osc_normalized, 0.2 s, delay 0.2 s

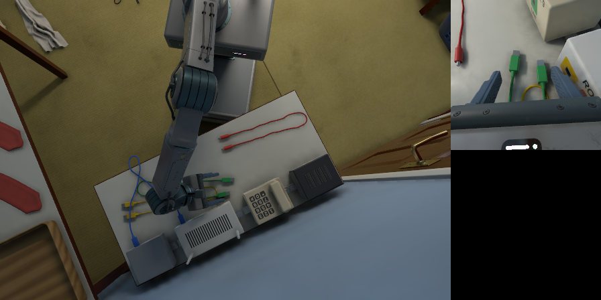R 638 126 880, -26 69 -67, 93 36 0, 78. Camera 629 156 1938, -12 -2 -99, -15 99 0

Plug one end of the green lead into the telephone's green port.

[0.002, 0.002, -0.010, 0.000, 0.000, 0.000, -0.41]
